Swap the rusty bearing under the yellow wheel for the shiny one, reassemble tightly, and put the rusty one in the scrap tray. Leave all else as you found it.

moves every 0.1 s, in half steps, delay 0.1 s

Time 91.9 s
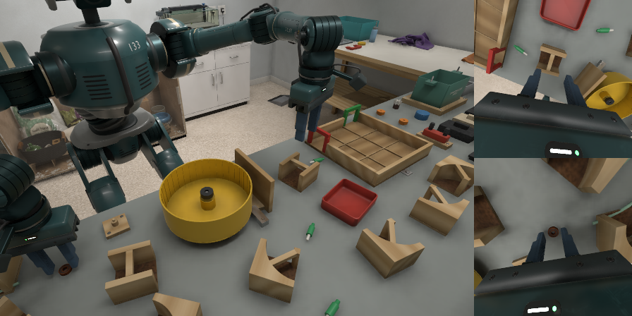C536 R414617321500600500406500467027e341557331 L540580383500600500433500426046e521534456

hold
hold
hold
R500478500500500500491
R500452500
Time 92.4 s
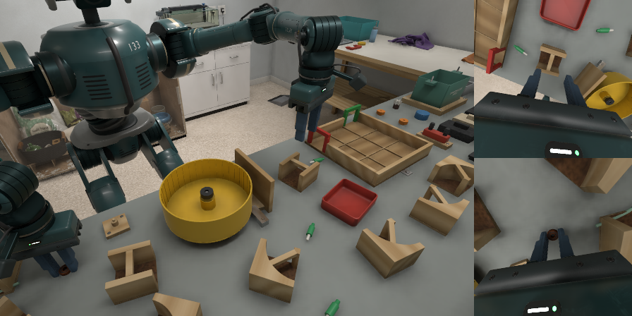C536 R414617321500600500406500467021e341556331 L540580383500600500433500426046e521534456

R500426500e499470501 Le500500500
R500412500
R500406500
R500408500
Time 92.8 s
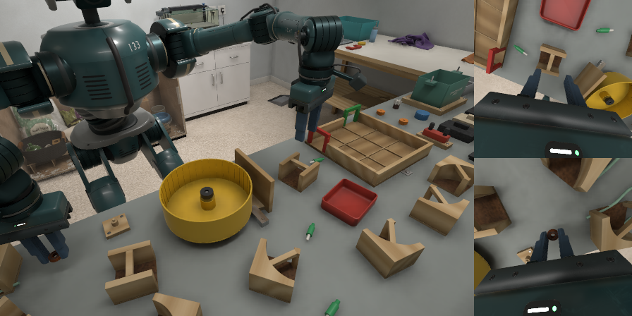C536 R414604321500600500406500467020e341552332 L540580384500600500433500426046e521534456

R500424500
R500446500
R500472500
R500490500
